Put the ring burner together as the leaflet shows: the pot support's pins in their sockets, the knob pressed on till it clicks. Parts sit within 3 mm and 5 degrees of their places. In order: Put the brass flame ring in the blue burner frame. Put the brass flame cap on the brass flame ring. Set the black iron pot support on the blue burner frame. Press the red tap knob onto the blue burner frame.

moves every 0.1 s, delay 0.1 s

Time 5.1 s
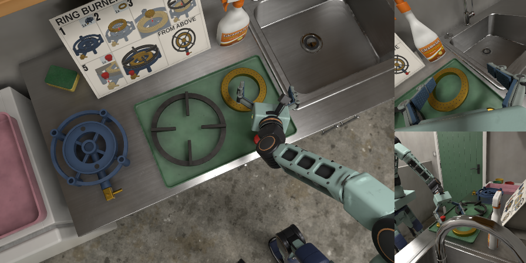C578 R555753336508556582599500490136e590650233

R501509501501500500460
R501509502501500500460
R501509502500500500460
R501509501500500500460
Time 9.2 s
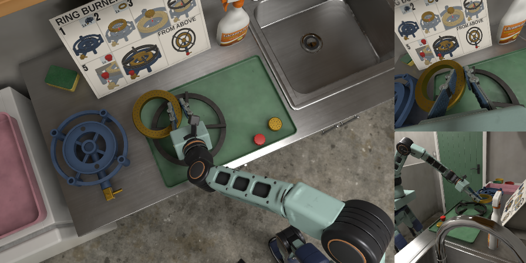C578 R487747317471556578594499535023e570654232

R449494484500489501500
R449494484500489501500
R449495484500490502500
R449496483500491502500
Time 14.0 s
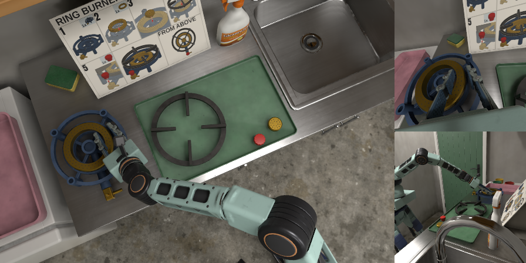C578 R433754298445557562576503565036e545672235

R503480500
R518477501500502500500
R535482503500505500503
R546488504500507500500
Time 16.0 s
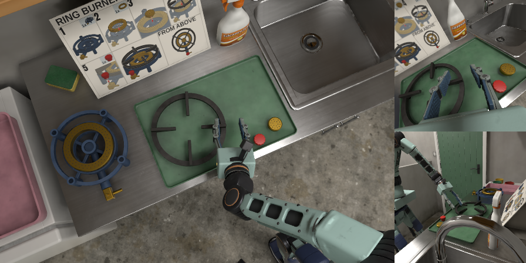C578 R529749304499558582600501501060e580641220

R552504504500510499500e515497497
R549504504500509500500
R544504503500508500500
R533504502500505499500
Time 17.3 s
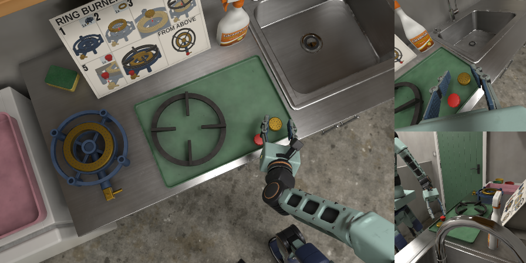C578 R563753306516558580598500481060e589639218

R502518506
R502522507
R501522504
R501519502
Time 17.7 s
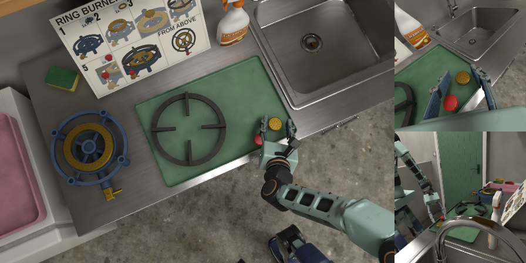C578 R564761308516558580598500480060e589644225

R501516501
R500509500
hold
hold
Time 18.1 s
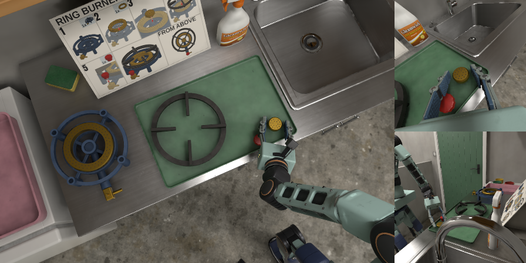C578 R564767309516558580598500481060e589649231

R500500500500500500470
hold
hold
hold
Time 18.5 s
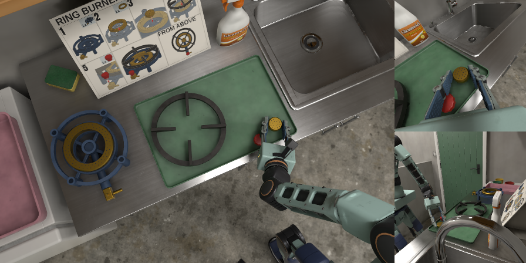C578 R564767309516558580598500481045e589649231

hold
hold
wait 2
R499490500
R496478499
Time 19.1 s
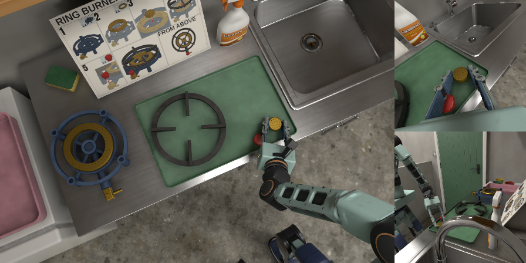C578 R564766308516558580598500481044e589649231

R483471497500498500500
R467471495500495500500
R455478494500493500500
R449485493500492500500
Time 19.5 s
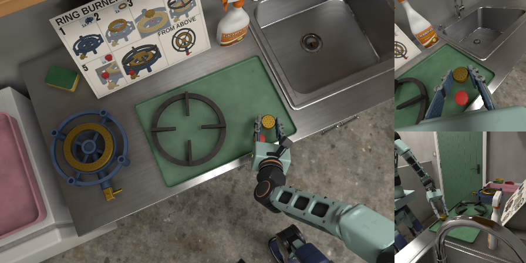C578 R554754307512558581599500486044e587642222

R447490493500490500500e489501500
R446493492500489500500
R446494492501488500500
R445496491500487500500
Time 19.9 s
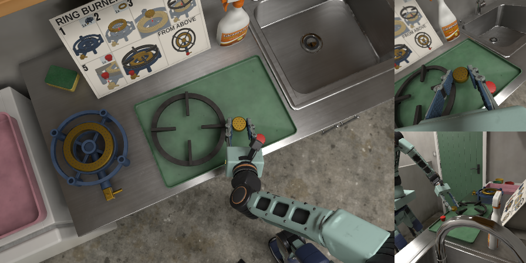C578 R531751304500558581600500500044e581642221

R445496492500487501500
R446495492500487501500
R445496491500486501500
R446496491500486500500
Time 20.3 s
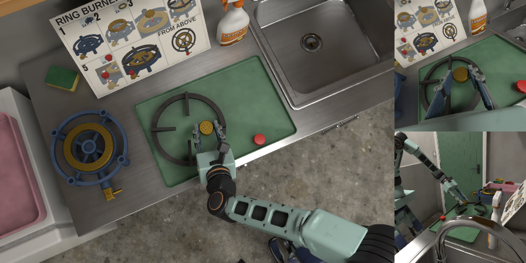C578 R506749300484558579598500520044e575644223

R445496492500486500500
R446495492500486501500
R445495491500485501500e489512509
R446495491501486501500
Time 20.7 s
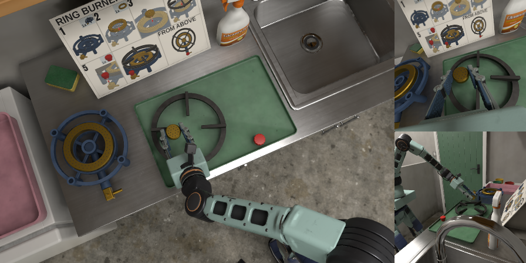C578 R482747297468559574592500540044e568648225

R446496492501487501500
R445495491500487500500
R446495491500487500500
R445496491500488501500
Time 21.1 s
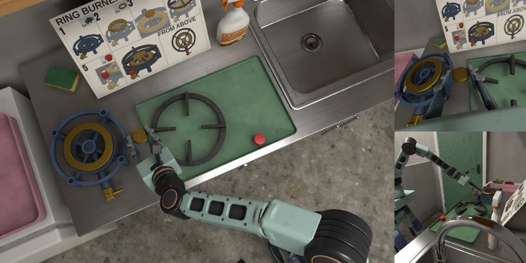C578 R457745293454559567582500557044e561653228

R445498492500489501500
R446499492500490501500
R450501492500491501500
R456505493501493501500
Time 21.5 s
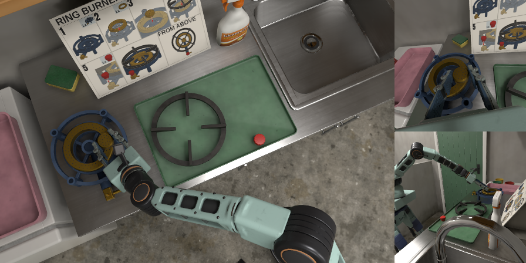C578 R433745289444559558572500570044e550662230

R468509496501495501500
R480511498500497500500
R492508500
R499506500500499501500
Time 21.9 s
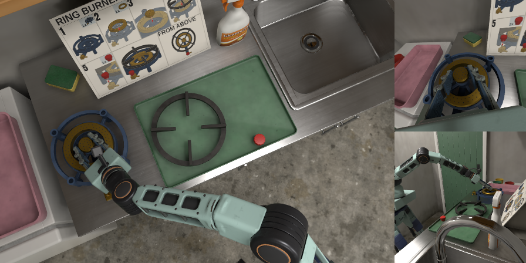C578 R421749288440559554567500574044e541671231

hold
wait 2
R500499500
hold
R500499500
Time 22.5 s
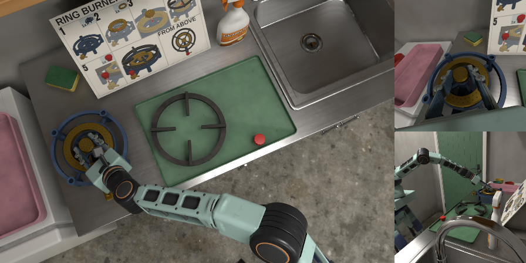C578 R421750288439558554567500575044e541672231

hold
R500499500
hold
R500499500
R500500500
R499503500
R498507500
R499508500
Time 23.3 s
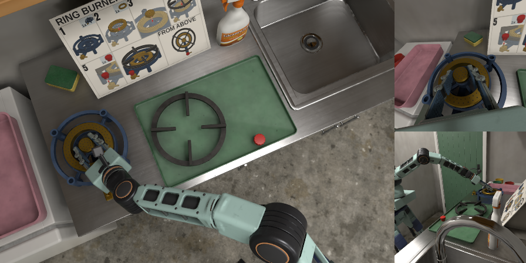C578 R420750288439558554567500575044e541672231

R500508500
R500507499
R500508500
hold
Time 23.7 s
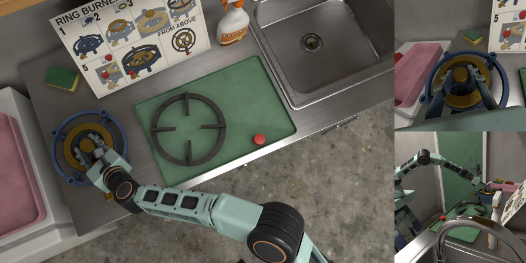C578 R420753288439558554567500575044e540674232

hold
R500501500
hold
R500501500500500500513
R500500500
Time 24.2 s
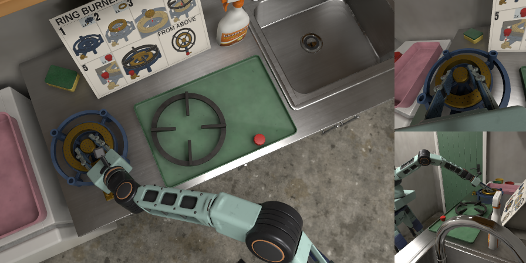C578 R420754288439558554567500575044e540675232

R500500501
R500499501
hold
hold
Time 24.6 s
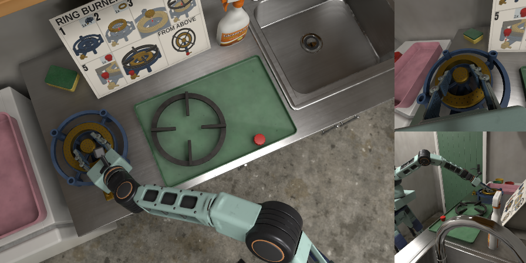C578 R420754288439558554567500575057e540675232

R500490500
R502480500
R508472501500501500500
R517472503500503500500
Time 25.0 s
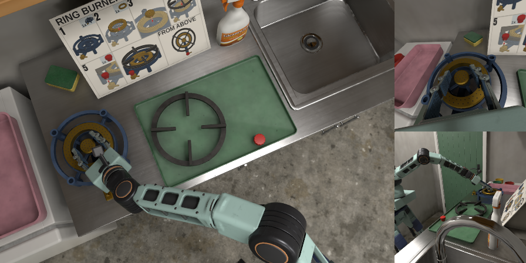C578 R421749288439558554567500575057e541672231

R532481506500505500500
R545492508500508500506e526476499
R550499510500510500500
R550503510500511499512
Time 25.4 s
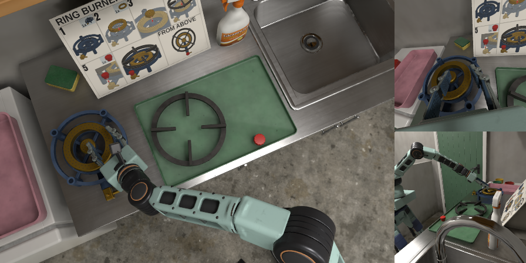C578 R437742291444557560573500568060e550662230

R550505510500513499500
R550505510500514500507
R551506510500515500500
R552506510500515499507
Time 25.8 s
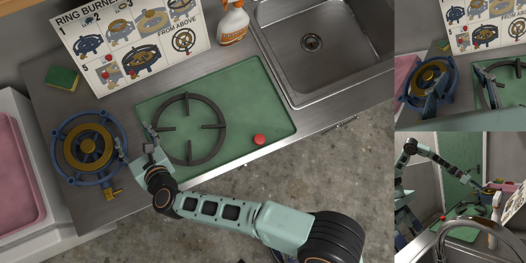C578 R459743295456557570585501553076e558654228

R550506510500515499500
R551506510500516500507
R551506509500515500500
R551506509500514499506
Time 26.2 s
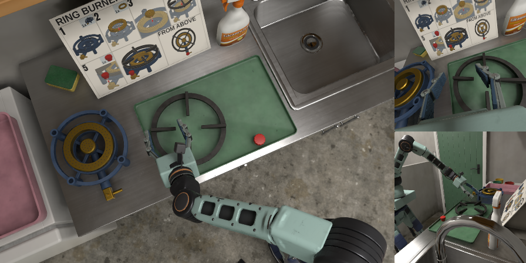C578 R481746299473557578595501533088e564649225

R551506510500514499500
R550506510500513500500
R546506508500510500500
R540505507500508499500e512497501
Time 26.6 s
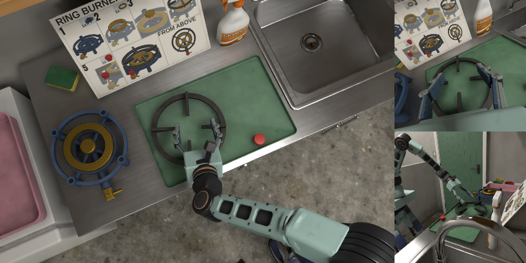C578 R503748302488557581599501514093e569646223

R529504506501506499500
R519505504
R511504502500502500500
R505503500
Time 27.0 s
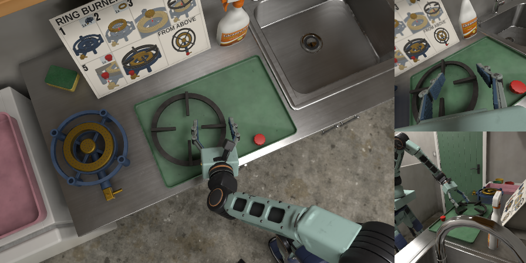C578 R515750304494556582600500508093e573645224

R501502500
hold
hold
hold
R499510503
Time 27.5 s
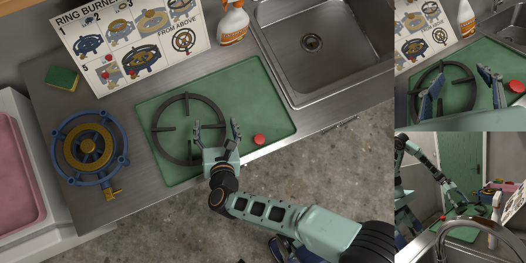C578 R516751304494556582600500507093e573645224

R499520505
R499524504
R500522502500500500497
R500519501
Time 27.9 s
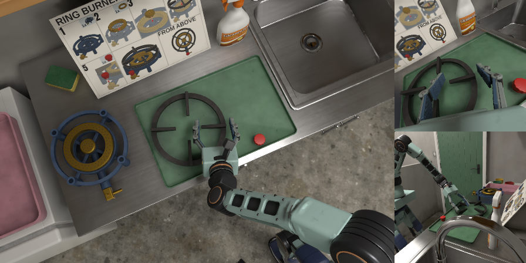C578 R515758306494557582600500507093e571650229

R499517500
R500510499
hold
R501500500
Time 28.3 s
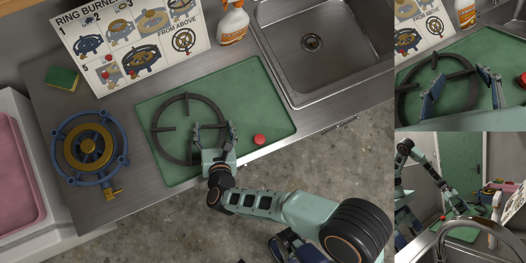C578 R515765306494556582600500507090e569655233

R500500500500500500475
hold
hold
hold
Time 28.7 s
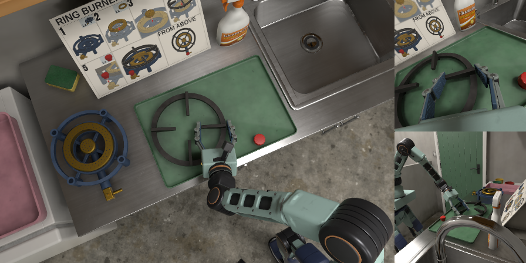C578 R515765306494556582600500507079e569655233

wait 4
R500501500
hold
hold
R500498500
R500495500
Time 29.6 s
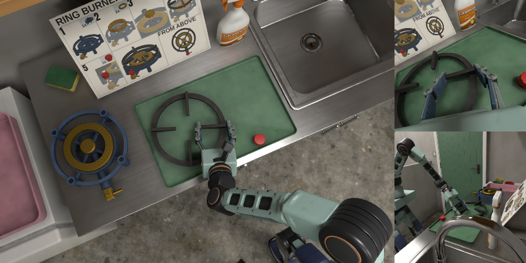C578 R515765306494556583600500507079e569655233

R500490500
R500484501
R500481501
R499481500
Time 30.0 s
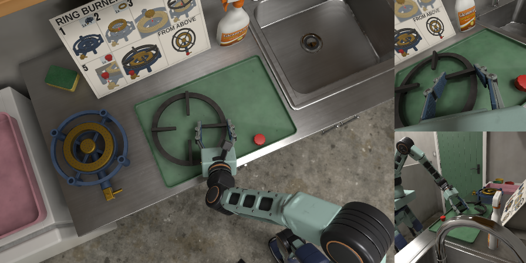C578 R515762306496557582600497507079e569653231

R500485499501500505500
hold
hold
hold
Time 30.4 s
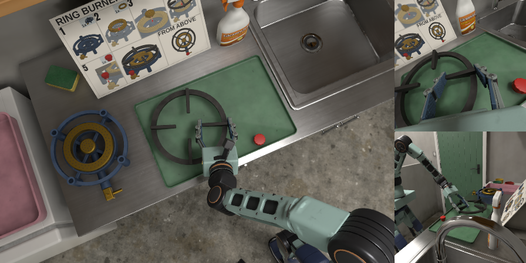C578 R516758306495557582600499507079e571650229

R499496499500500504500
hold
R500490499
R500481499
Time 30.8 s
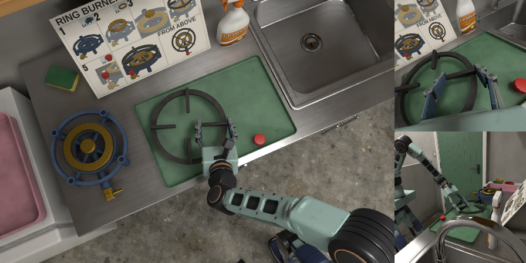C578 R515758306495557582600499507079e571650228

R492473499501498504500
R478471499500495504500
R464474500500491504500
R454481500500487503500
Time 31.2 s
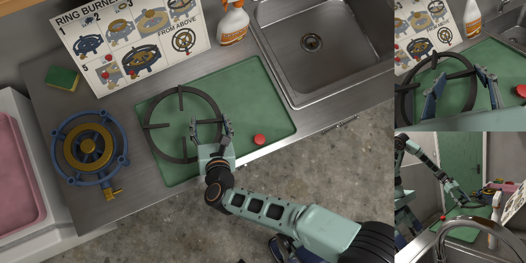C578 R509748307490557581599500513079e572645223

R452488499500484503500
R453491499500482504500e499507508
R458492499499482504500e501508510
R461493499499483503500e500508510
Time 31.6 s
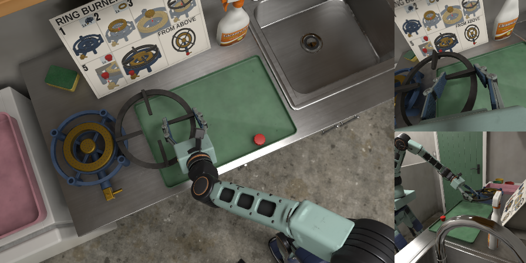C578 R488744307470558576593500537079e571646224

R461493499499483503500e499509511
R461494499498483504500e498510511
R462494499498482504500e496511510
R463495499498482503500e490511508
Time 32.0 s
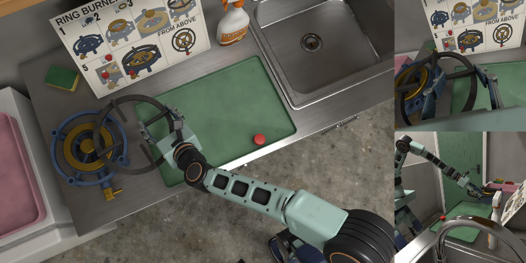C578 R470743307451559564579500561079e569650228

R468495499498486502500e486509504
R476495499498491502500e486506501
R483495499498493503500e491506503
R485495499498493503500e499509510
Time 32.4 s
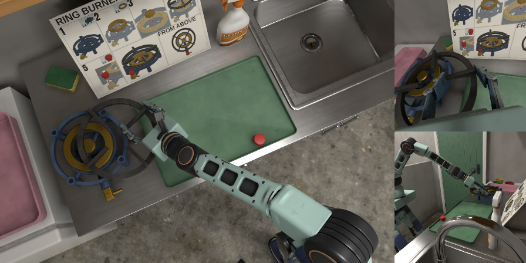C578 R457742307439560552565500576079e562653228

R485496499498494502500e514517524
R480494499498492503500e523529538
R471493499497488503500e523546548
R463491500497485504500e513558546
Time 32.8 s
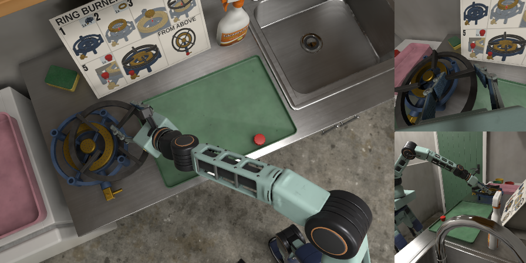C578 R449742307434561545556500583079e565660237

R458492498497485504500e497561536
R459492498498487505500
R466495498498491505500
R477498500498496503500
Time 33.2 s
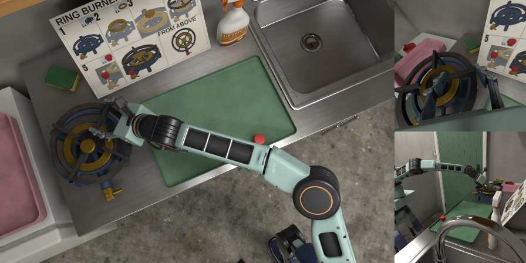C578 R432742308426561528537502593079e565685252

R489499499498498503500
R497498497
R501497498
hold
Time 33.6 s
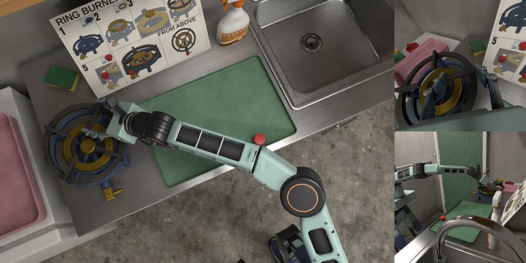C578 R427744308425560527535502594079e560692252

R501496498
hold
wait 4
R502495497
hold
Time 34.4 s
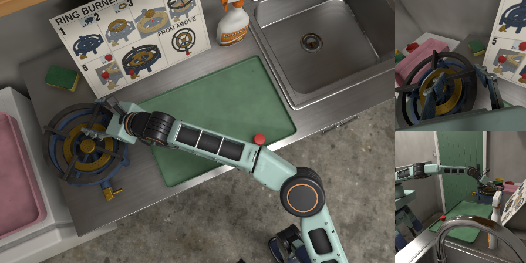C578 R427743308425560527535502594079e560693252

R502495498
hold
hold
R502500497496501501500
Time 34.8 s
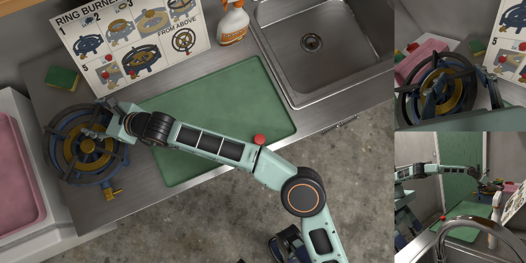C578 R427743308425560527535502594079e560692252

R503505496495501500500
R502506497
R502506498496500501500
R502505499
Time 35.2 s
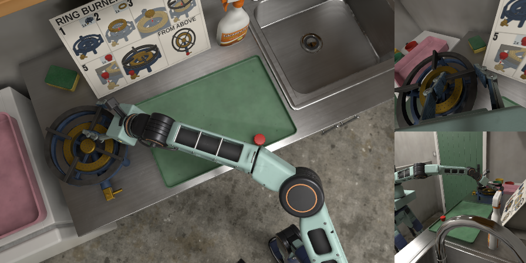C578 R427746307426562526536503593079e560693252

R502505498496500501500
R502506498
R503508498
hold
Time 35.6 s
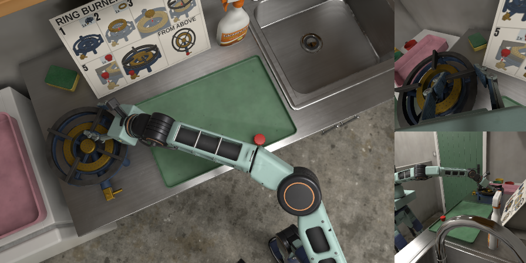C578 R427750307425562525535505594080e559695253

R503501498
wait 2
R502501499499501498510
R501500499
R501500499
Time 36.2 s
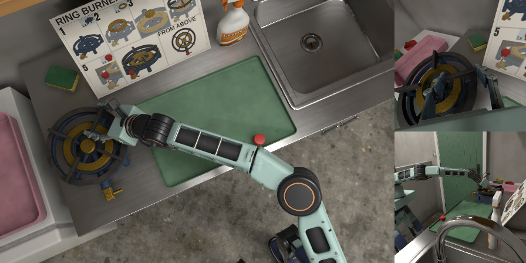C578 R427749307426562526536504593082e559695252

R501502500498500500500
hold
hold
hold
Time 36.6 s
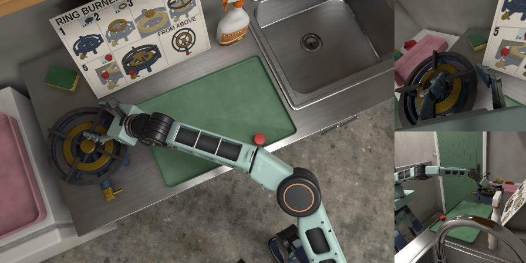C578 R428749307426563525536505593090e559695252

hold
R500501500
R500502501
hold
R499501500
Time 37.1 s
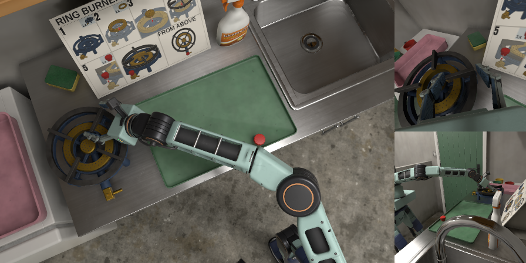C578 R428750307426563525536505593090e558696253

hold
hold
R501490500
R502479500
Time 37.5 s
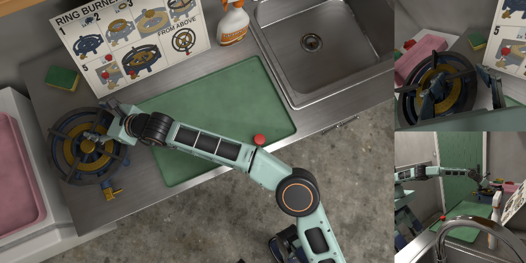C578 R427750307426563525536505593090e558696253

R509472499500501500500
R518471498500503500500
R534480497501506500500
R547492495501508500495
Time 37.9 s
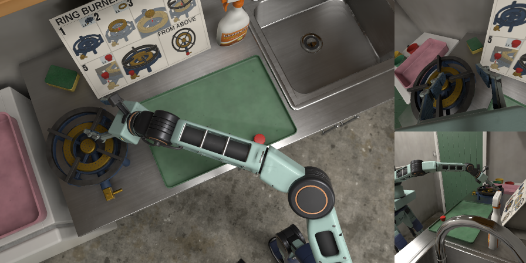C578 R433738306427563528539505592090e563688252

R552501495500511499500
R550505495500512499490
R539506495500510499500e505454468
R529505497499508499500e495466471
